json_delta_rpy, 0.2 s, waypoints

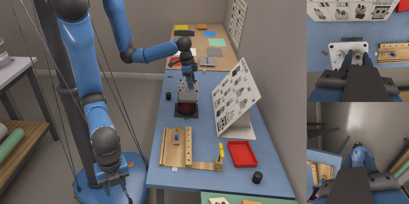R 239 -515 1002, -1 0 -100, -88 -47 0, 40. L 493 123 1026, 24 -5 -97, -21 -98 0, 33. Base. Camera 430 -914 1650, -12 80 -59, 99 12 -3

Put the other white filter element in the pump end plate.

{"right": {"position": {"x": -0.1, "y": -0.2, "z": 14.2}, "rotation": {"roll": -1.6, "pitch": -1.1, "yaw": 0.5}}, "left": {"position": {"x": -0.8, "y": 0.0, "z": 14.2}}, "base": {"forward": 0.0, "left": -0.1, "turn_left": 0.0}}
